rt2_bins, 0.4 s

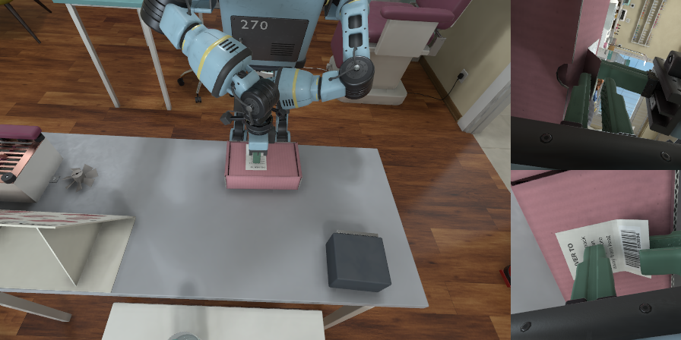R 573 -26 97, 4 1 -100, -100 -3 -4, 0. L 520 -28 105, 98 2 -19, 19 1 98, 13. Base. Camera 1061 -42 693, -60 2 -80, -3 100 4

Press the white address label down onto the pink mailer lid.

0 128 128 128 128 128 128 254 101 130 137 128 128 128 224 128 128 128
